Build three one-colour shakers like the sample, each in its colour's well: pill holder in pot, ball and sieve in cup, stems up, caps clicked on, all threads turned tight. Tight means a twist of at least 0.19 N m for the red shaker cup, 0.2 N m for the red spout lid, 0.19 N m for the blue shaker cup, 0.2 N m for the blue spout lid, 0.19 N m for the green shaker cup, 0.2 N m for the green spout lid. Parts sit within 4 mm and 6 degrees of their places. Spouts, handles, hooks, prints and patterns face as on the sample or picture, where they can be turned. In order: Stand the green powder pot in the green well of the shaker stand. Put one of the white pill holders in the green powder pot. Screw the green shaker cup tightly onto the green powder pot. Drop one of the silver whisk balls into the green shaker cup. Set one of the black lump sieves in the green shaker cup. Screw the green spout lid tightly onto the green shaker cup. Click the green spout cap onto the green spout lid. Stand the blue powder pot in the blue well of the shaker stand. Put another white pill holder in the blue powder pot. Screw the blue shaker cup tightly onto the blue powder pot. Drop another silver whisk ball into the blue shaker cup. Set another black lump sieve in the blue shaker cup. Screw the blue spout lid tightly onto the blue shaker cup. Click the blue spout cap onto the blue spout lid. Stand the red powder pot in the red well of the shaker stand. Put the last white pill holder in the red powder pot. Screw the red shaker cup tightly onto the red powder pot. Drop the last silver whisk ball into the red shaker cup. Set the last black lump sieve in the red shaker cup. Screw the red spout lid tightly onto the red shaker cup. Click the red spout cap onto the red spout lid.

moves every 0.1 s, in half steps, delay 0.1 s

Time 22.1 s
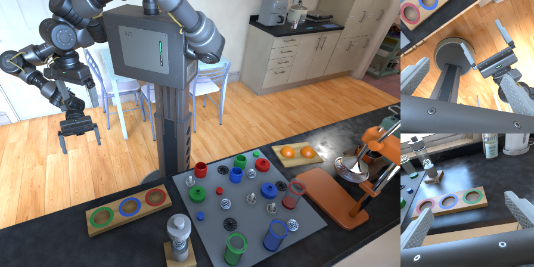C541 R397660402543534416411500454110e309616479 L406613408500600500405500533110e468519420

R526554450 L533512496500472500461
R534570437 L558524490500466500500
R536574433 L580536485502466501500
R538574434e558540448 L595544485502466501500
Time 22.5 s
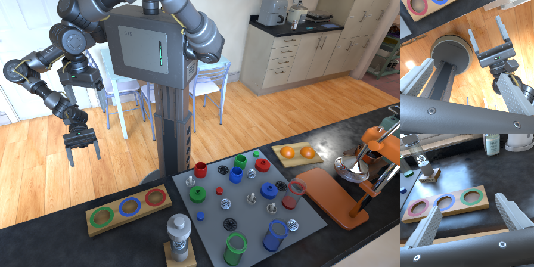C541 R402674389543534417411500454073e318625470 L417617407500600500401500511084e476520413

R537574436e562538447 L603548488500466500500
R534574437 L604550491498466499500
R533572440 L600550494500466500500
R532568442 L598550493501466498500
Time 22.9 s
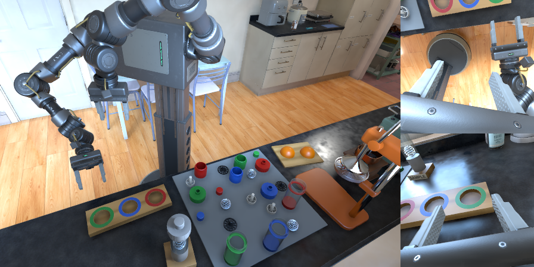C541 R410689375543534417411500454073e332634459 L438628404499600500401499485071e492523403

R529560447502502501500 L601552492501466498500e568522468
R518538466 L603554493501466498500e571528467
L601552497500466500500e582546457
L599550500500466500500e594566451
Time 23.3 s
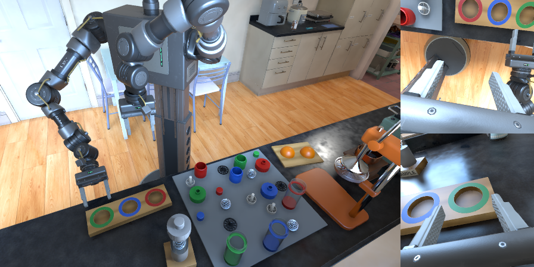C541 R414698368543534416411500454073e341639455 L460639402500600500408500460071e508530394

L599552500500466500500e597570459
L600552498501466498500e596572470
L601552501501466498500e601572479
L600554503500466500500e604580489
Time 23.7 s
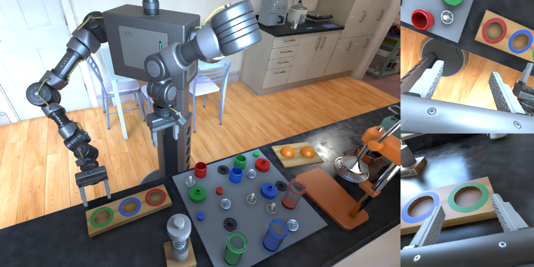C541 R414698368543535416411500455073e341639455 L482651402500600501421500438071e530546387

L599552505498466499500e608578500
L600552509498466499500e611582512
L599552511501468498500e612580526
L601552512501466498500
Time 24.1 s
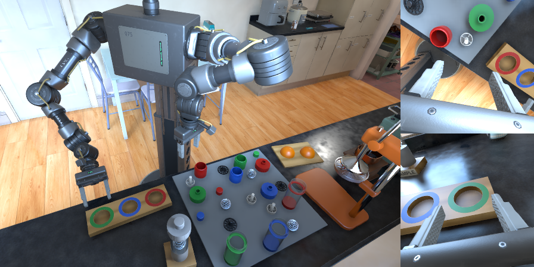C541 R414698368543535416411500455073e341639455 L503662403499600500439500421071e554564389

L601554514500466500500
L597552519498466499500e614568569
L597552524498466499500
L596552530500466500500
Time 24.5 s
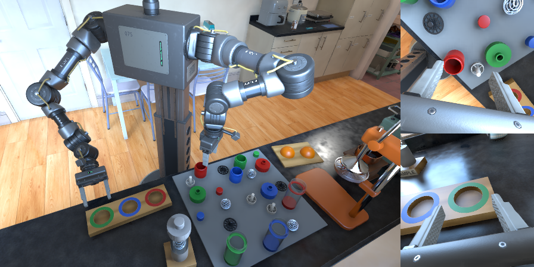C541 R414698368543535416411500455073e341638455 L524674407499600500461500408071e579578404

Re500502500 L595552533500466500500e594554606
L590550540500466500500e582546613
L590548549501466498500e571534617
L581544558499466497500
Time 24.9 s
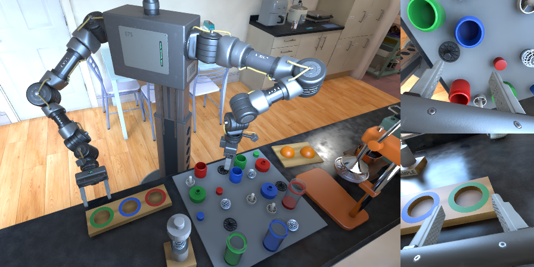C541 R414698368543535416411500455073e341639455 L544685415499600501486501401071e597588428

L570538564498466499500
L552528560500466500500
L536520555500466500500e524488562
L522512543500466500500e513484539
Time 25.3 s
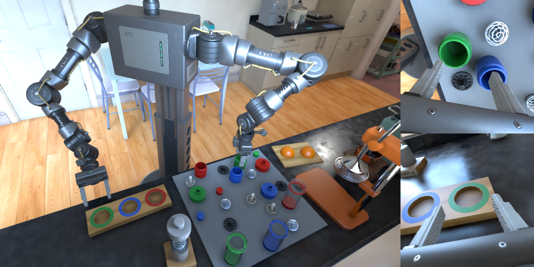C541 R414698368543535416411500455073e341639455 L557691428500600500511500401071e605588446

L512506530500468500500
L503502512500480500500
hold
hold
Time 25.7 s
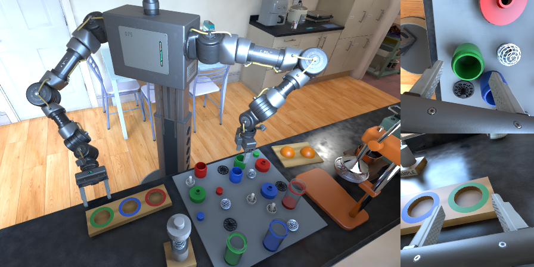C541 R414698368543535416411500455073e341639455 L558692432500600500526500403071e606586449

hold
L500514500
L500528500
L501536498
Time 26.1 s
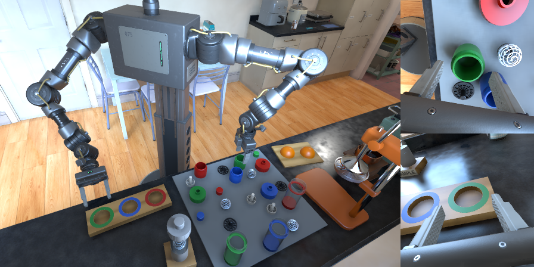C541 R414698368543535416411500455073e341639455 L558695432500600500526500403071e605587447

L501536498
L500528500
L499518502
L499510502
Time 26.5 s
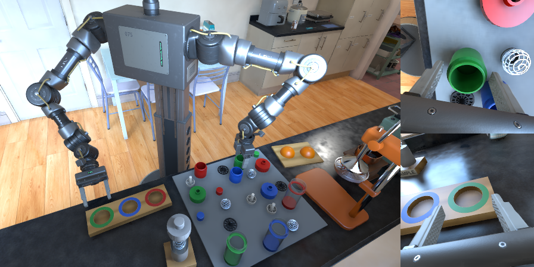C541 R414698368543535416411500455073e341639455 L558701431500600500526500403071e604589442

hold
hold
L500498500500500500481
hold
L500500500
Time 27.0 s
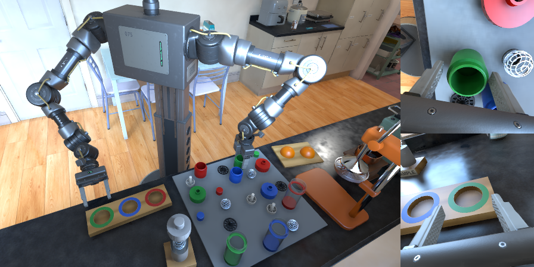C541 R414698368543535416411500455073e341639455 L558702431500600500526500403067e604589442

hold
hold
hold
L500498500500500500494
L500486500
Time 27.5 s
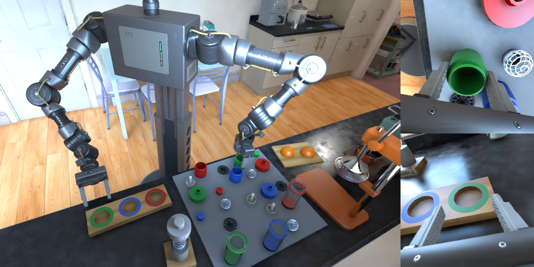C541 R414698368543535416411500455073e341639455 L558702431500600500526500403056e604589442

L498470499500498500500e505488513
L492446494500494500500e507482519
L486426487500490500500
L477420474500488500500
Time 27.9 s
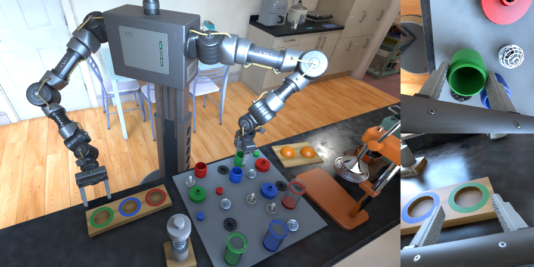C541 R414698368543535416411500455073e341639455 L557691430499600500530500404056e605585447

L466424460501486498500
L451432444501486498500
L441444433501486498500
L432458424501486498500
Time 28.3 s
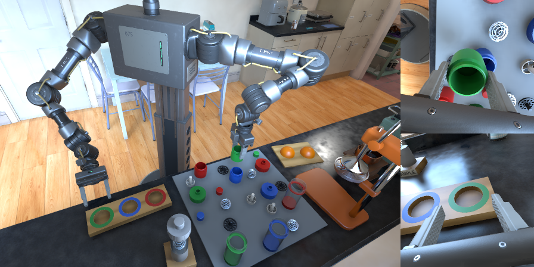C541 R414698368543535416411500455073e341639456 L547676419500600500539500408056e601587436

L430470423500488500500
L424478422500488500500e439502394
L421484423500486500500e428484394
L420490425500486500500e423470400
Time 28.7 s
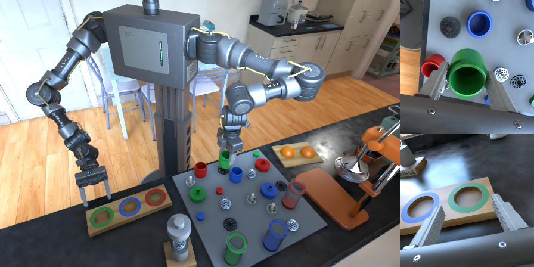C541 R414698368543535416411500455073e341639456 L531671403500600500548500412056e588587413

L419496427500488500500e420464412
L418500430498488499500e413460417
L416502434498486499500e405466425
L414506438499486502500e408478437
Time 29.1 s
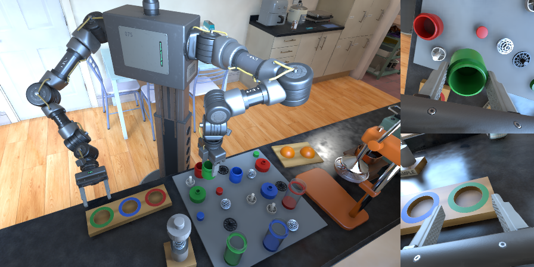C541 R414698368543535416411500455073e341639455 L514671388501600500557500418056e569579395

L411510440499488502500e411496445
L409512444499488502500e406506451
L407514450500488500500
L403516452498488499500
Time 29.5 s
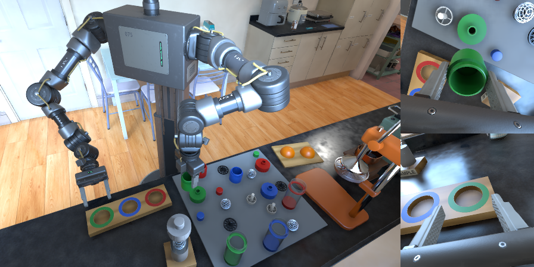C541 R414698368543535416411500455073e341639455 L494674376500600501564500423056e548579384

L401518458497486501500
L401520462499486502500
L400520464499486502500
L400522469498488499500
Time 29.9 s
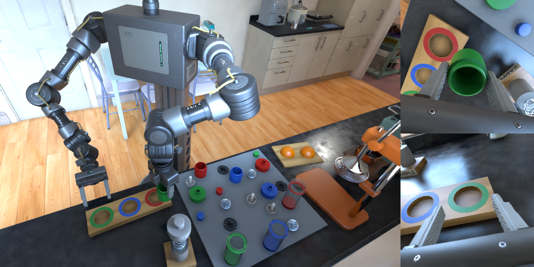C541 R414698368543535416411500455073e341639455 L473678367500600500572501430056e527583378

L398524472498488499500
L397524474500486500500
L398526477499486502500
L398528481497488501500
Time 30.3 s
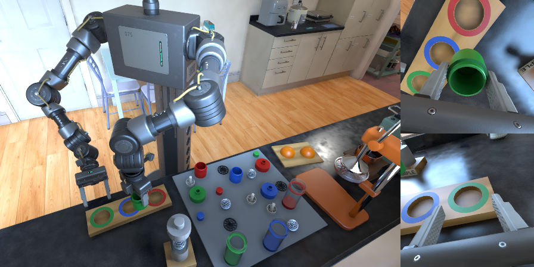C541 R414698368543535416411500455073e341639455 L451684362500600501578500438056e503589378

L398530483498488499500
L402528483500486500500
L407528485499486502500
L425526487497488501500
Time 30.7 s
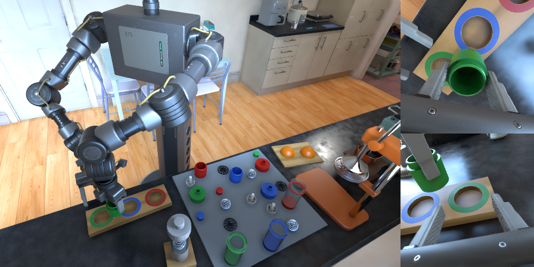C541 R414698368543535416411500455073e341639455 L430690359500600501584501446056e479596385

L441524490498488499500
L461518493498486499500
L476514495497488501500
L488506497499492502500
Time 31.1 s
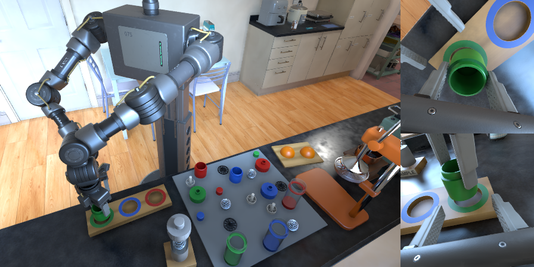C541 R414698368543535416411500455073e341639455 L420694357500600500589500454056e464601394

L498502499
hold
hold
L501506498
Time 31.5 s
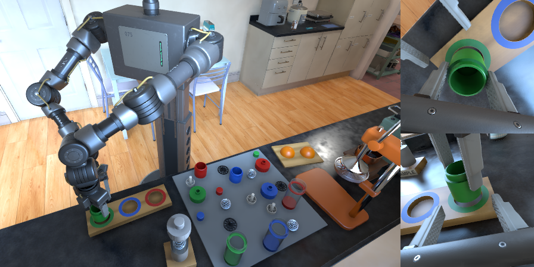C541 R414698368543535416411500455073e341639455 L420695357500600500589500455056e463602395

L501512498
L502514501
L500510500
L500510500
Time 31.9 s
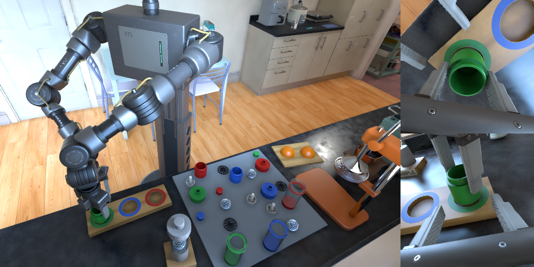C541 R414698368543535416411500455073e341639455 L420697357500600500589500455056e462604396

L500508500
L500506500
L500502500
hold
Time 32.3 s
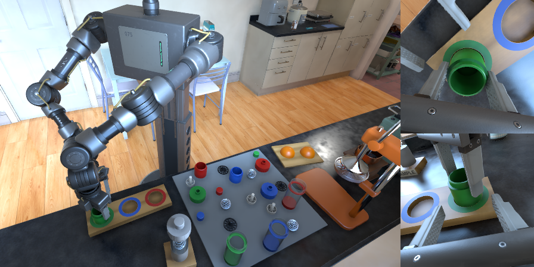C541 R414698368543535416411500455073e341639455 L420699357500600500589500455056e461605397

hold
L502508501
L502516501500500500510
hold
hold
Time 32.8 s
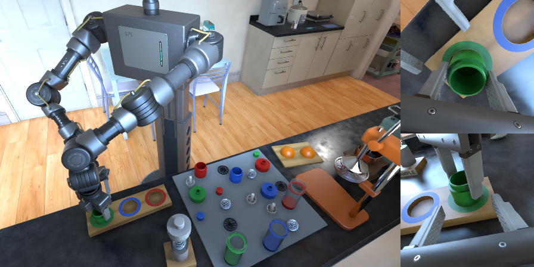C541 R414698368543535416411500455073e341639455 L420701357500600500589500455060e460607398

hold
L500498500
L500486500500492500500
L500474500500484500500
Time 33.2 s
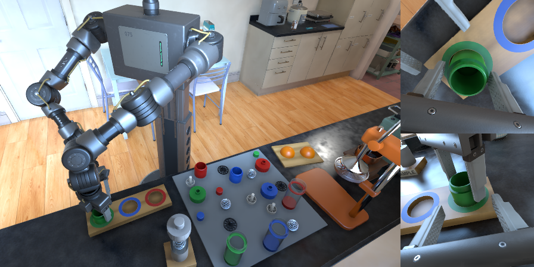C541 R414698368543535416411500455073e341639455 L420700357500600500590500457066e460606398

L502462501501482498500
L507458503501482498500
L524466516500482500500
L545476526500482500462
